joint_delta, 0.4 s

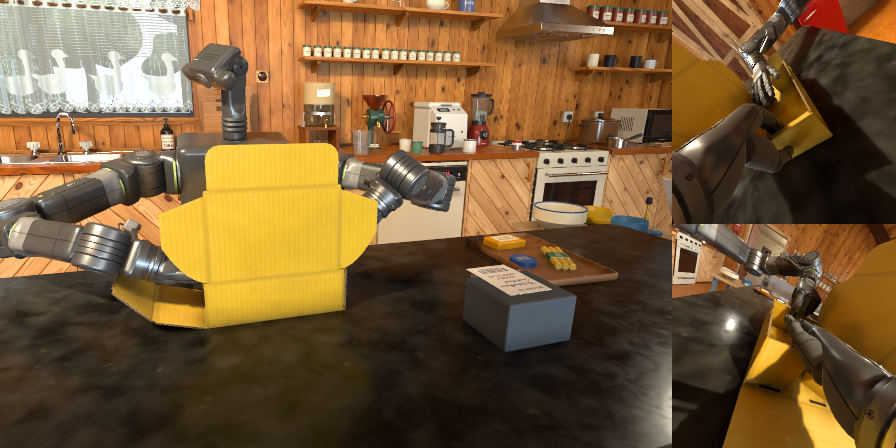R joints 85 46 -76 90 138 -56 -55, 496 -68 8, -15 48 -86, 13 87 47, 29, tips 55 104 74, 27 144 97, 4 153 102, -18 145 97, -40 124 83. L joints 90 47 -67 93 116 -70 -46, 511 120 45, 4 -18 -98, -3 98 -18, 4, tips 16 -40 122, 24 -59 125, 6 -59 125, -10 -44 56, -22 -42 51. Torso joints 177. Base. Camera 1272 -116 353, -92 29 -27, 30 95 1

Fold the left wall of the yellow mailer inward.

R501513513497513474500501t500500501i500500500m500500500r500500500l501499503 L503495495495498484513496t501486495i498509496m499508496r500501500l500500500 T499 B500500500
